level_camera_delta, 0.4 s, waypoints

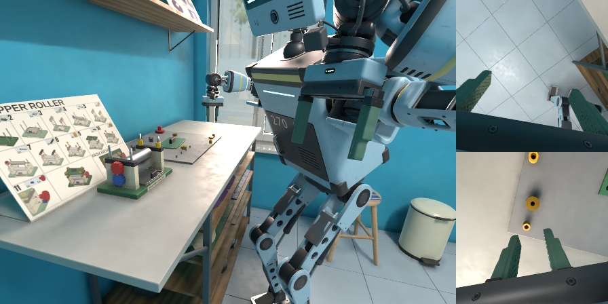R -77 254 1315, -1 100 0, -96 -1 -27, 33. L 157 103 371, -14 98 -15, -41 8 91, 110. Base. Camera 370, 1 32 95, 100 -4 0

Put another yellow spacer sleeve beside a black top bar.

R509503520501499500500 L500500500500500500500
